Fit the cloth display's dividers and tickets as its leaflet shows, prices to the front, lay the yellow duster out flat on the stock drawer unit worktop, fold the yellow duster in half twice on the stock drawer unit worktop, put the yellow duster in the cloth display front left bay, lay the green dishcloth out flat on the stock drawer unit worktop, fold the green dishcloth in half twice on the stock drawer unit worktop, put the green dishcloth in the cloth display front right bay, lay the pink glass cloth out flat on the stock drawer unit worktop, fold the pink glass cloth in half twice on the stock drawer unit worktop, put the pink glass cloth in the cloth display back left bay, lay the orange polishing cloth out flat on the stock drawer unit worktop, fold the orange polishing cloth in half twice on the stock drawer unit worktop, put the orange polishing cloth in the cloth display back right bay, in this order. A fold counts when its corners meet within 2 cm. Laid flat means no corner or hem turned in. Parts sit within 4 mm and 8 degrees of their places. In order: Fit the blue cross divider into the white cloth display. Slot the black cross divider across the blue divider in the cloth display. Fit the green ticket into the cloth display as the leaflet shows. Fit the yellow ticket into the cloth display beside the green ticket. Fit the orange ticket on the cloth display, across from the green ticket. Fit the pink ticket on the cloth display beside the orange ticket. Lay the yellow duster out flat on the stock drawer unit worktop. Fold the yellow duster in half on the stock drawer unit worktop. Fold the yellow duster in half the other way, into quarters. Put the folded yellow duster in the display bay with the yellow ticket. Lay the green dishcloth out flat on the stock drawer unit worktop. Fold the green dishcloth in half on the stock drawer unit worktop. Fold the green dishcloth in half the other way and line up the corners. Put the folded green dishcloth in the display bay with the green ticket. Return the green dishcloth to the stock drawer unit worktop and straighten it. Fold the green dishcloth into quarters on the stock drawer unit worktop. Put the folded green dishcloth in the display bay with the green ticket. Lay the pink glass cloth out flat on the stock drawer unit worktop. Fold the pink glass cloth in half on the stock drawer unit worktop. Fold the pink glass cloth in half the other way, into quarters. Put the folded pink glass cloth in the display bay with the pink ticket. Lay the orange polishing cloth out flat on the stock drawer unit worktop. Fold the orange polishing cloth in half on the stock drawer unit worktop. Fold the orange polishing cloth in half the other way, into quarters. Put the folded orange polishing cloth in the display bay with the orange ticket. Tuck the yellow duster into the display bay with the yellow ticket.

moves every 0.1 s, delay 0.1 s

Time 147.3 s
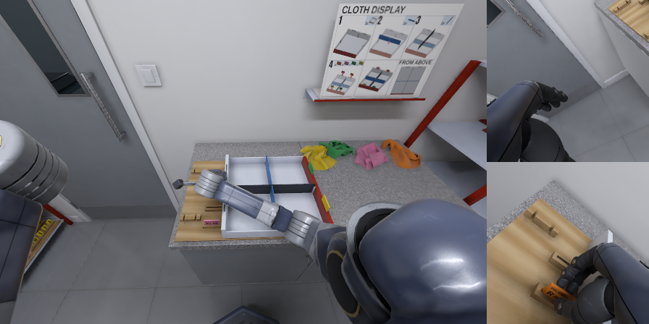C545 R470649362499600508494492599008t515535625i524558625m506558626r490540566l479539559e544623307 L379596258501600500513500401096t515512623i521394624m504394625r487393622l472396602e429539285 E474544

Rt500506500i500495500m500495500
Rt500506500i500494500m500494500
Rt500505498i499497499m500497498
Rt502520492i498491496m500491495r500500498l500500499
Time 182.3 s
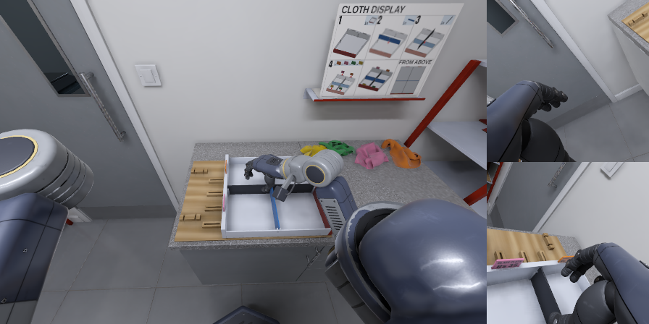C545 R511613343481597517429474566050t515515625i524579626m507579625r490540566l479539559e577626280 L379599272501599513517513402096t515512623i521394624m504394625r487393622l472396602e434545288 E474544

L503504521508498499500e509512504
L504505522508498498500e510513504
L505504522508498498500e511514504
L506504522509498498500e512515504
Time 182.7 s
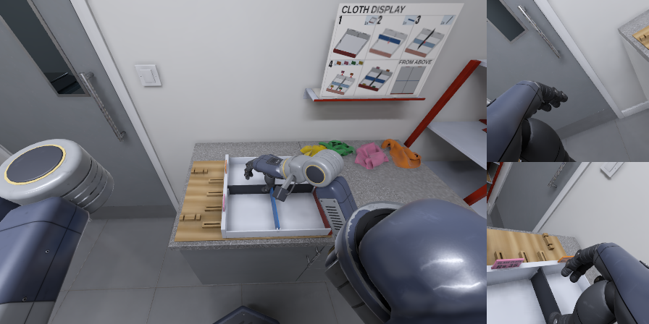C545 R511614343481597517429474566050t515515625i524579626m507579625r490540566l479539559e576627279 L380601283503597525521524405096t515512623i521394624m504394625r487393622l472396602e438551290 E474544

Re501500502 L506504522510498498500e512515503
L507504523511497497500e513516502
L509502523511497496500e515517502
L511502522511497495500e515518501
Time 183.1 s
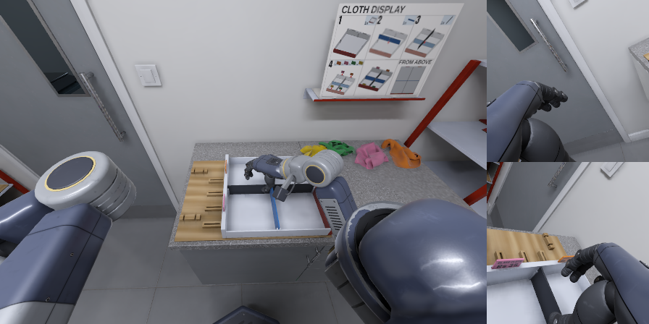C545 R511614343481597517429474566050t515515625i524579626m507579625r490540566l479539559e576627279 L384602294506592540525537411096t515512623i521394624m504394625r487393622l472396602e444558291 E474544

L511502520512497495500e516519500
L512501519513498495500e517520500
L513499518513498494500e517520499
L513498516513498493500e517520498
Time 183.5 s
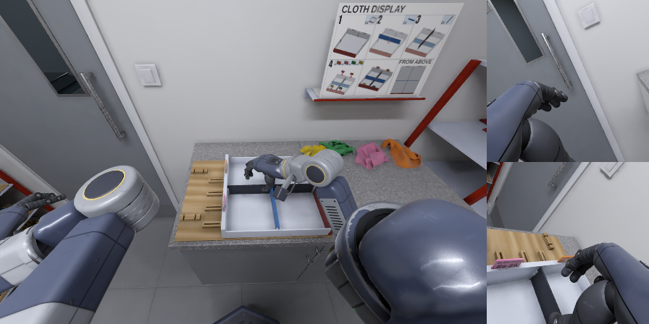C545 R511614343481597517429474566050t515515625i524579626m507579625r490540566l479539559e577627280 L389602304512582556532550420096t515512623i521394624m504394625r487393622l472396602e451566291 E474544

L514498514514498492500e518522497
L515497512514498492500e518522495
L514496508514498492500e518523493
L514494506515499492500e518525492
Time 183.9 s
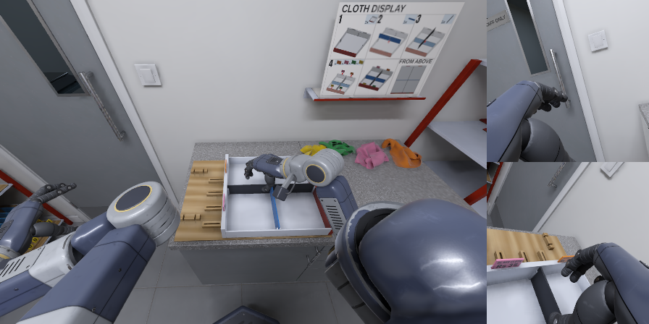C545 R511613343481597517429474566050t515515625i524579626m507579625r490540566l479539559e577626280 L395600310519567572541561433096t515512623i521394624m504394625r487393622l472396602e459576289 E474544

L513492503515500492500e517526490
L511489501515501491500e516529488
L509485500515502491500e513532485
L507482501513505490500e508539482
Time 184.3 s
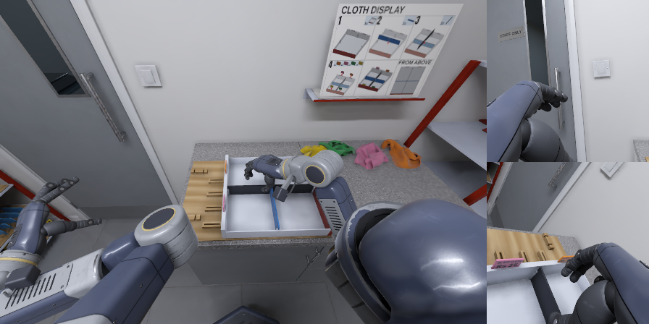C545 R511614343481597517429474566050t515515625i524579626m507579625r490540566l479539559e576627279 L401595312527546585549569447096t515512623i521394624m504394625r487393622l472396602e466589284 E474544

L504480507509508491500e500543479
L502483513503510492500e492540479
L502488517497510494500e486533481
L504494519494509496500e485528482
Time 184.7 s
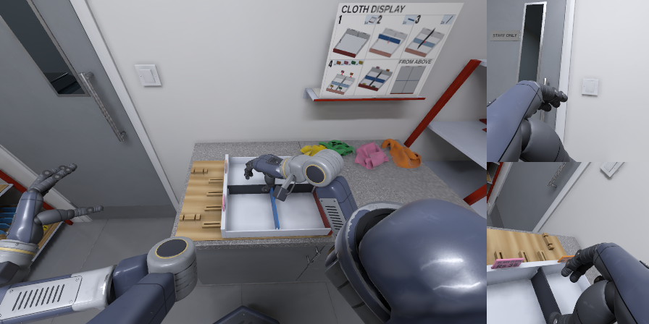C545 R511614343481597517429474566050t515515625i524579626m507579625r490540566l479539559e576627280 L403588318543538582549566443096t515512623i521394624m504394625r487393622l472396602e463606275 E474544

L507498519492508498500e485525482
L509501518490507502500e484522483
L510503515490506506500e484519485
L510505513490505511500e484516486
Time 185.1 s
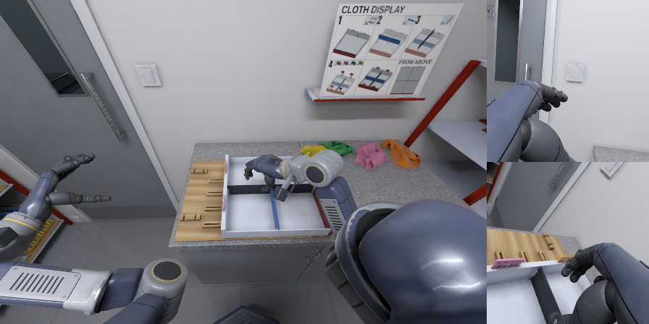C545 R511614343481597517429474566050t515515625i524579626m507579625r490540566l479539559e576627279 L407588325551549571542558430096t515512623i521394624m504394625r487393622l472396602e458614269 E474544

L509506510490504516500e483513488
L507506507490503520500e482510489
L506507505491504524500e482509490
L505508503491504526500e481507491
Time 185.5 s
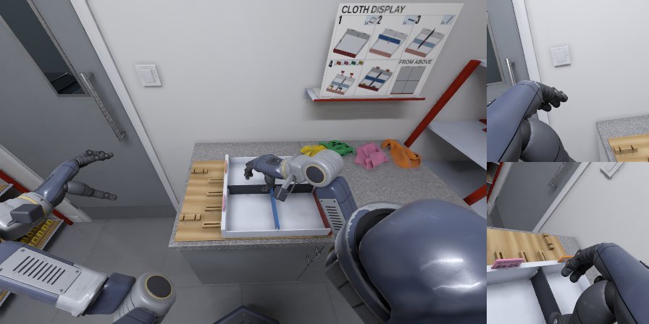C545 R511614343481597517429474566050t515515625i524579626m507579625r490540566l479539559e576627279 L410593329536574557519554418096t515512623i521394624m504394625r487393622l472396602e448621263 E474544

L503509501491504526500e481507491
L502511500490504525500e481506490
L502513499490505525500e482505489
L502513498490505525500e483505488
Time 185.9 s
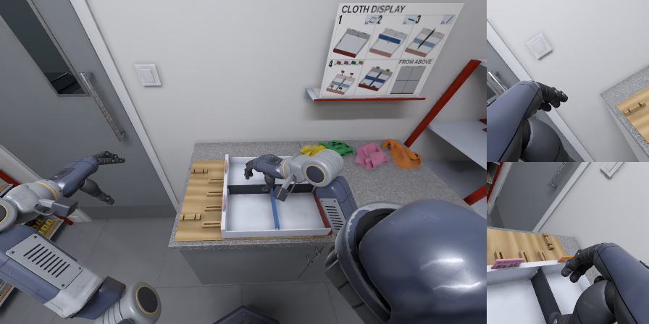C545 R511614343481597517429474566050t515515625i524579626m507579625r490540566l479539559e577627280 L410598330511589544497544410096t515512623i521394624m504394625r487393622l472396602e442623259 E474544

L502515497490505525500e483505488
L501516496490506524500e484505488
L501516495490507523500e484504488
L501515494490507523500e485503487
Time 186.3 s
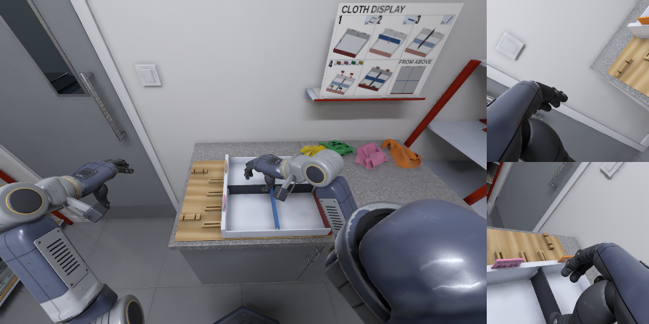C545 R511614343481597517429474566050t515515625i524579626m507579625r490540566l479539559e577627280 L409606328476593528474521406096t515512623i521394624m504394625r487393622l472396602e433625253 E474544

L500513494491506522500e485503487
L499507495494506519500e482501488
L497498496498505516500e478498490
L493486497503503511500e472494491
